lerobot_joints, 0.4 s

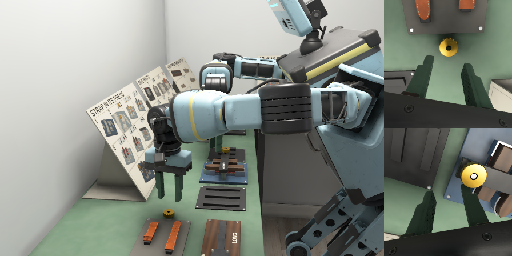R joints 123 13 -96 105 93 -84 -118, 421 6 67, 1 0 -100, -50 87 0, 36. L joints 136 55 -117 97 99 -77 111, 527 350 57, 0 0 -100, 96 -29 0, 39. Torso joints 394. Base. Camera 379 1186 500, 10 -95 -30, -100 -10 -2
{"right_j1.pos": 123.1, "right_j2.pos": 13.5, "right_j3.pos": -95.5, "right_j4.pos": 105.3, "right_j5.pos": 93.4, "right_j6.pos": -84.4, "right_j7.pos": -118.3, "right_grip.pos": 33, "left_j1.pos": 136.3, "left_j2.pos": 55.5, "left_j3.pos": -117.2, "left_j4.pos": 96.8, "left_j5.pos": 99.1, "left_j6.pos": -77.1, "left_j7.pos": 110.9, "left_grip.pos": 36, "t1.pos": 393.9, "forward.pos": 0.0, "left.pos": 0.0, "turn_left.pos": 0.0}

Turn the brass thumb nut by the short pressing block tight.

{"right_j1.pos": 123.3, "right_j2.pos": 16.8, "right_j3.pos": -95.3, "right_j4.pos": 113.8, "right_j5.pos": 93.2, "right_j6.pos": -84.8, "right_j7.pos": -113.4, "right_grip.pos": 33, "left_j1.pos": 136.3, "left_j2.pos": 55.6, "left_j3.pos": -117.2, "left_j4.pos": 96.8, "left_j5.pos": 99.1, "left_j6.pos": -77.1, "left_j7.pos": 110.8, "left_grip.pos": 36, "t1.pos": 394.0, "forward.pos": -0.2, "left.pos": 0.0, "turn_left.pos": 0.0}
